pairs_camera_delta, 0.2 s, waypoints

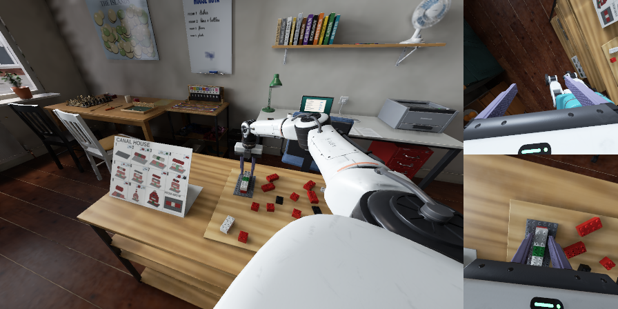R 82 96 822, 0 84 55, 97 13 -20, 41. L -386 139 -24, 0 84 55, 65 -41 64, 128. Base. Head -49 33. Camera 597, 0 -84 -55

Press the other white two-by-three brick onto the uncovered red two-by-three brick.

R: position x=+0 y=+1 z=+1 rotation rx=+0.0 ry=+0.3 rz=+0.1 grip=+1 | L: position x=+0 y=+0 z=+1 | base forward=+0 left=+0 turn_left=+0.0 | head pan=+0.1 tilt=+0.0
